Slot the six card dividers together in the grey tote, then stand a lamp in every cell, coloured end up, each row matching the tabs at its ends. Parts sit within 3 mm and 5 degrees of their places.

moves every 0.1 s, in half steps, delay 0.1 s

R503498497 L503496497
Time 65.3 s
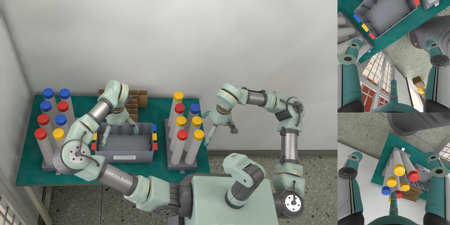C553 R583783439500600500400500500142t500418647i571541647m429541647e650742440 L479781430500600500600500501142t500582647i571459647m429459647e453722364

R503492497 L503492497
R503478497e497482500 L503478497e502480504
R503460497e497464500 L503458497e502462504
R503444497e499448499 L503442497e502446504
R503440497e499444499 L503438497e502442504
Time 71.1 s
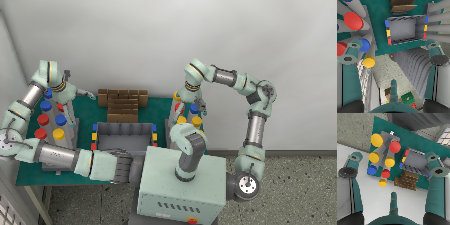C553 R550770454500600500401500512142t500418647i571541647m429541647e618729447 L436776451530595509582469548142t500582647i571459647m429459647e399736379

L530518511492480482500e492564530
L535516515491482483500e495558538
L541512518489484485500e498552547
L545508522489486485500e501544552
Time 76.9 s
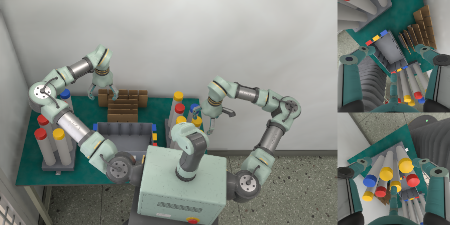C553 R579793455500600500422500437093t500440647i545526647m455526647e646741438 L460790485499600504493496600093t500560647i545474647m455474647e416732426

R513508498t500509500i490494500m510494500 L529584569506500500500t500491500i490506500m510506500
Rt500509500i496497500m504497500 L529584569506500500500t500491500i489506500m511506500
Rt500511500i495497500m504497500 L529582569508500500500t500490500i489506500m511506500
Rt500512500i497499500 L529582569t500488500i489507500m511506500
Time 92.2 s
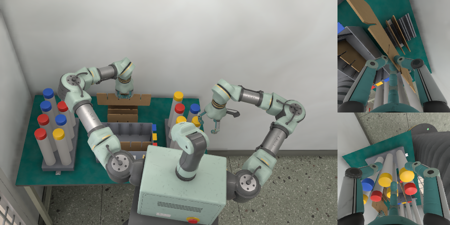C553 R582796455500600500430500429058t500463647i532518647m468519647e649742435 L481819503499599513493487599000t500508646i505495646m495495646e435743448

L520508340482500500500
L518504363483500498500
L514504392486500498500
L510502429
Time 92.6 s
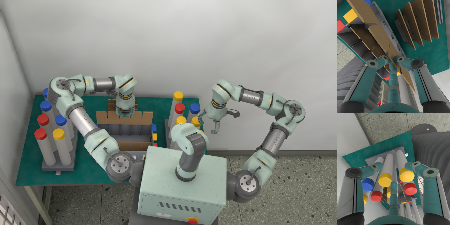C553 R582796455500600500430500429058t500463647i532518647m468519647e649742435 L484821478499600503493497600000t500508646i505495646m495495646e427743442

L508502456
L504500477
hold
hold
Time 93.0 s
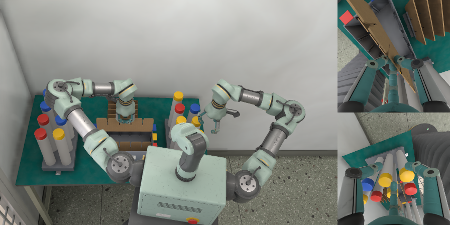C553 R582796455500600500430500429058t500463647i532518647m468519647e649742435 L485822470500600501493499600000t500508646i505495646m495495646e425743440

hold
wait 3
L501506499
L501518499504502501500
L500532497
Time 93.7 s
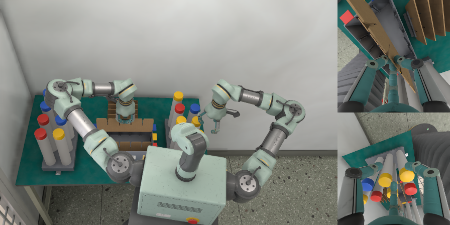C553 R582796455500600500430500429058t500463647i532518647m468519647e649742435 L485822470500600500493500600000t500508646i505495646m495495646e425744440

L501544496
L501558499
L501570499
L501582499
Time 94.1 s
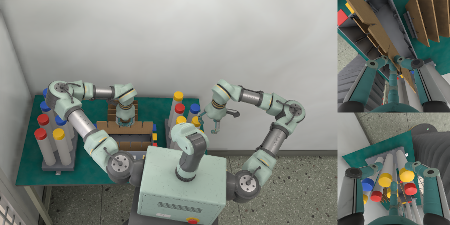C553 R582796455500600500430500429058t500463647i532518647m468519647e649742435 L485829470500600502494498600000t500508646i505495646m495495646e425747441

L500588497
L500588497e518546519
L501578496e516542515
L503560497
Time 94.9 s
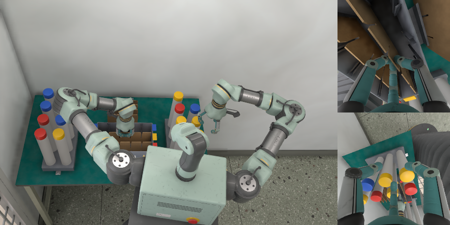C553 R582796455500600500430500429058t500463647i532518647m468519647e649742435 L485853470500600502493498600000t500508646i505495646m495495646e428760444

L500498497t500501500i501500500m499500500
L501496499t500502500i502499500m498499500
L501490499t500503500i503499500m497499500
L501478499t500504500i503498500m497498500
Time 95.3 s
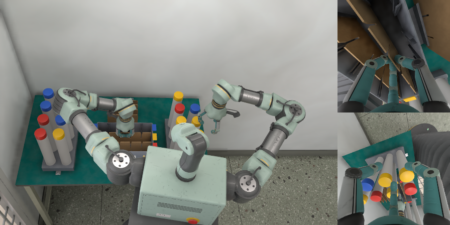C553 R582796455500600500430500429058t500463647i532518647m468519647e649742435 L485853470500600502493498600003t500511646i507494646m493494647e428760444

L501462499t500507500i507497500m493497500
L499442504t500505500
L498430517
L493440550i503500500
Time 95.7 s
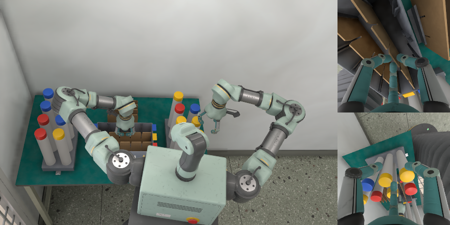C553 R582796455500600500430500429058t500463647i532518647m468519647e649742435 L485848471500600502493498600015t500517646i512492646m488492646e427758444

L489462584
L485484615497498500500
L484498634
L482502643
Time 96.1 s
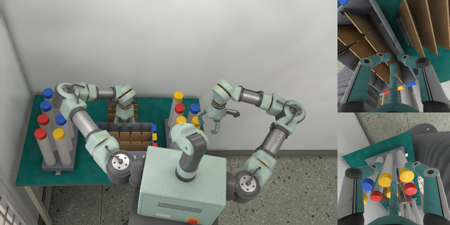C553 R582796455500600500430500429058t500463647i532518647m468519647e649742435 L484840483500600502493498600019t500518646i515492646m486491647e430754446

L481502644500500500500
L480500638
L481502626500500500500
L487500598
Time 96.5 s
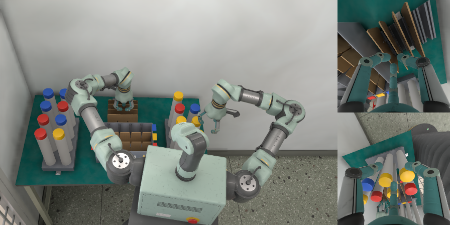C553 R582796455500600500430500429058t500463647i532518647m468519647e649742435 L480841507500600500493500600019t500518646i515492646m486491647e441756454

L491500567
L495498536
hold
hold
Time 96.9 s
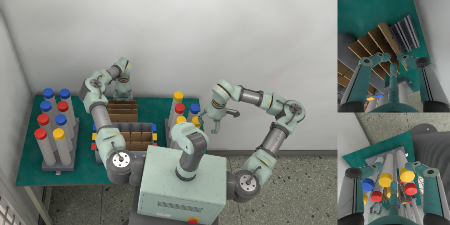C553 R582796455500600500430500429058t500463647i532518647m468519647e649742435 L479842521500600499493501600019t500518646i515492646m486491647e452760459

hold
hold
hold
hold
L500508497
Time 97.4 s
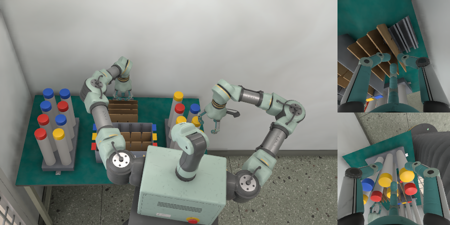C553 R582796455500600500430500429058t500463647i532518647m468519647e649742435 L478842522500600500493500600019t500518646i515492646m486491647e453760460

L500520497
L501532496
L503532497
L503528497
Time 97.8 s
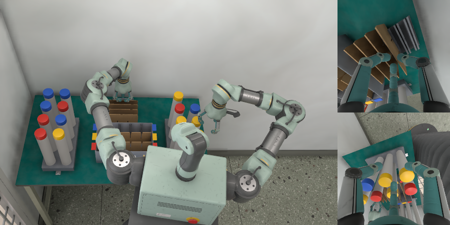C553 R582796455500600500430500429058t500463647i532518647m468519647e649742435 L478846522500600500493500600019t500518646i515492646m486491647e453762460

L501518499t500496500i497501500m503503500
L500510497t500495500i496502500m504503500
L501504496m504503500
Lt500495500i496502500m505503500
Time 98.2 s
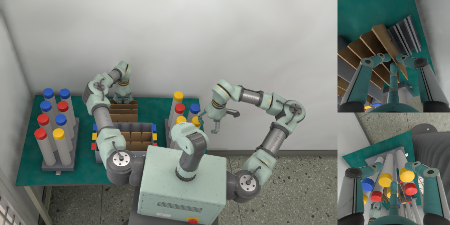C553 R582796455500600500430500429058t500463647i532518647m468519647e649742435 L478850522500600500493500600012t500514646i513493646m488493647e454765460

Lt500495500i496502500m504503500
Lt500495500i496502500m505503500
Lt500501500i496503500m505503499
Lt500496498i496503498m505504497
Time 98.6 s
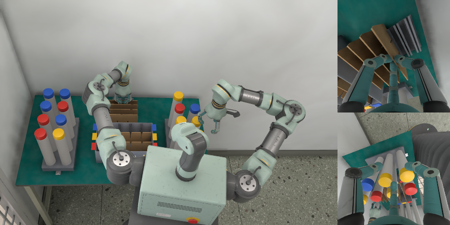C553 R582796455500600500430500429058t500463647i532518647m468519647e649742435 L479850522500600500493500600004t500510647i509494647m492495648e454765460

L500498497t500487493i487508491m514509490
Lt500479488i479512484m521513483
L500494497t500478487i477514481m524515480
L501478496m524515480
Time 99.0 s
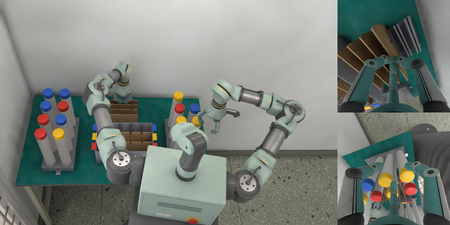C553 R582796455500600500430500429058t500463647i532518647m468519647e649742435 L478850522500600500493500600000t500508646i506495645m495496646e454765460

L501456496
L501424496
L501396493
L500366494
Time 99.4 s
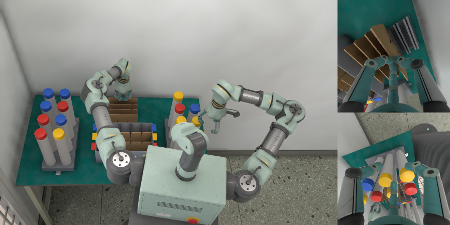C553 R582796455500600500430500429058t500463647i532518647m468519647e649742435 L479842522500600500493500600000t500508646i506495645m495495646e453761460

L502352491500502500500e494412495
L509370478500514500500e491416489
L519402458500530500500
L536448425497556500500
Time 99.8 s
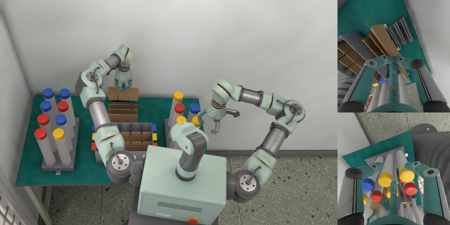C553 R582796455500600500430500429058t500463647i532518647m468519647e649742435 L479820520500600501497499600000t500508646i506495645m495495646e450747458

L551478398497580500500
L564498372500600500500
L571506359500612500500
L574508349500620500500
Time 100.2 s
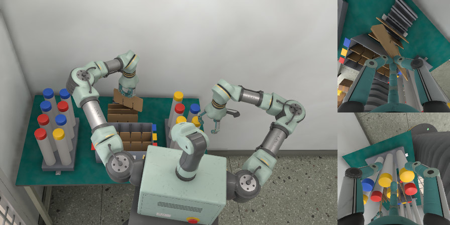C553 R582796455500600500430500429058t500463647i532518647m468519647e649742435 L488816504500600500542500591000t500508646i506495645m495495646e443740453

L576508347497620500500
L570506356499614499500
L564506372499602499500
L550506397499582499500
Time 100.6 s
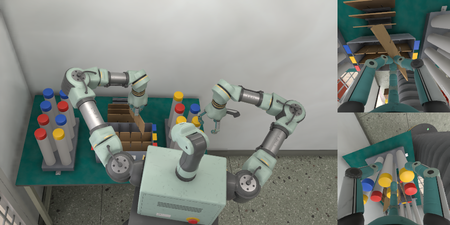C553 R582796455500600500430500429058t500463647i532518647m468519647e649742435 L500818479500600501590500543000t500508646i506495645m495495646e439737450

L537504423499560499500
L523500451499538499500
L514498470500522500500
L508498485
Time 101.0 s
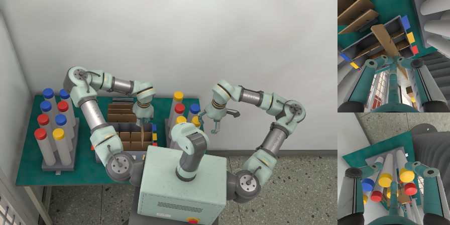C553 R582796455500600500430500429058t500463647i532518647m468519647e649742435 L505819467500600500599500510000t500508646i506495645m495495646e441736451

L504498493
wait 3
Lm523516481
hold
hold
L500508497499500501500
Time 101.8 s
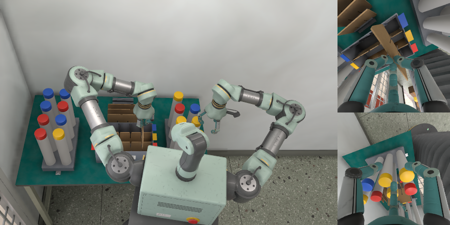C553 R582796455500600500430500429058t500463647i532518647m468519647e649742435 L506819466500600500600500507000t500508646i506495645m495496646e442736451

L501520496
L501534496499498501500
L500544497499498501500
L500558497
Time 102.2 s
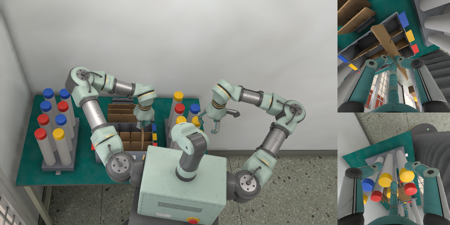C553 R582796455500600500430500429058t500463647i532518647m468519647e649742435 L506823465499600500600501508000t500508646i506495645m495496646e442738452

L500570497
L500582497e516552518
L501590499e516554518
L500588497
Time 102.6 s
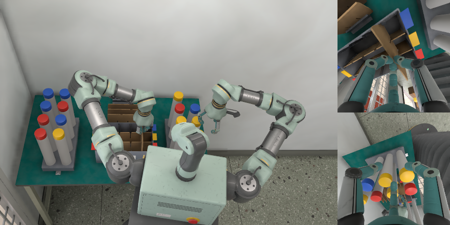C553 R582796455500600500430500429058t500463647i532518647m468519647e649742435 L506835465499600499600501508000t500508646i506496645m495496646e444745454

L500580497
L500560497
L500542497
L500522497
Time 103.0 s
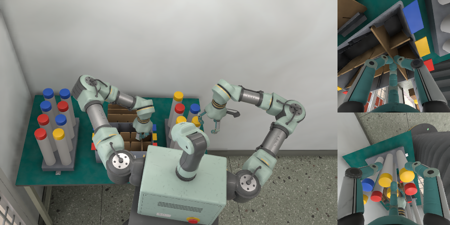C553 R582796455500600500430500429058t500463647i532518647m468519647e649742435 L506848465499600499600501508000t500508646i506496645m495496646e446753457

Lt500485491i483511487m517513486
Lt500495497i494504496m506505496
L500498497t500501500i501500500m499500500
L500496497t500502500i502499500m498499500
L500490497t500503500i503499500m497499500
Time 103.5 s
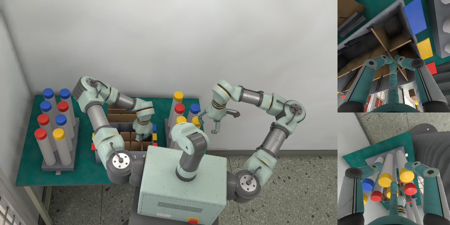C553 R582796455500600500430500429058t500463647i532518647m468519647e649742435 L506850465499600499600501508001t500509646i507495645m494495646e447755457

L500478497t500503500i503498500m497498500
L501460499t500507500i505497501m492496500
L497440503500494500500t500505500i505498501m493497500
L491428513500486500500
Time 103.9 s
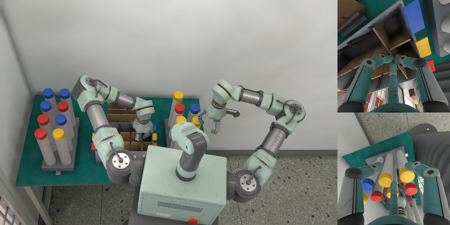C553 R582796455500600500430500429058t500463647i532518647m468519647e649742435 L506848465499600499600501508010t500514646i510493646m490493646e446754457

L479444535500466500500i503499500
L466468558500446500500
L452492586500420500500
L439504604500404500500
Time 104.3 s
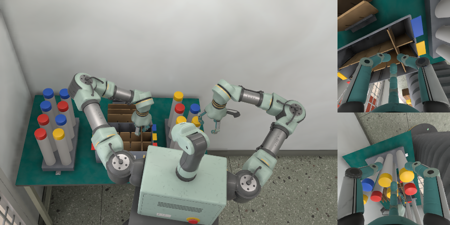C553 R582796455500600500430500429058t500463647i532518647m468519647e649742435 L503838471499600499597501524018t500517646i514491646m485491646e443749454

L432508617503392500500
L430508620503388500500
L430508620503386500500
L431508618501388501500
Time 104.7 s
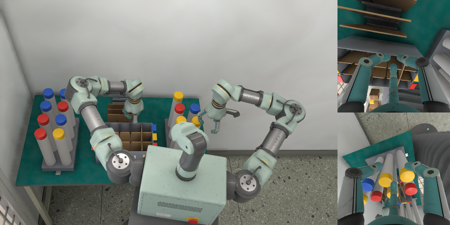C553 R582796455500600500430500429058t500463647i532518647m468519647e649742435 L493840490500600499567501574019t500517646i515491646m485491646e440753453

L439506607501400501500
L447506592501414501500
L461504567503436500500
L474500544503456500500
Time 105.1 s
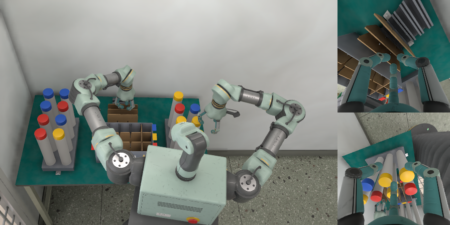C553 R582796455500600500430500429058t500463647i532518647m468519647e649742435 L482841509500600499512501599019t500517646i515491646m485491646e443757455

L488498522
L496498507501490501500
hold
hold
